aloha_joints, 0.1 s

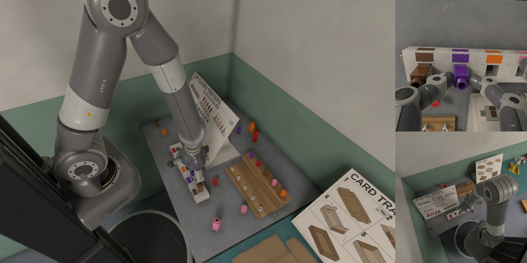R joints 18 25 -5 143 21 17 -122, 362 -106 77, 2 7 -100, 33 94 7, 17, tips 0 -21 176, 30 95 176, 0 19 178, -30 98 175. Torso joints 807. Base. Camera 47 -483 831, 47 51 -72, 71 -70 -3
[0.316, 0.433, -0.086, 2.491, 0.369, 0.288, -2.129, 0.11, 0.000, -0.021, 0.176, 0.030, 0.095, 0.176, 0.000, 0.019, 0.178, -0.030, 0.098, 0.175, 0.807, 0.000, 0.000, 0.000]

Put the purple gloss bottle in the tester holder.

[0.319, 0.432, -0.082, 2.492, 0.372, 0.285, -2.131, 0.01, 0.000, -0.014, 0.174, 0.030, 0.095, 0.176, 0.000, 0.008, 0.174, -0.030, 0.098, 0.176, 0.807, 0.000, 0.000, 0.000]
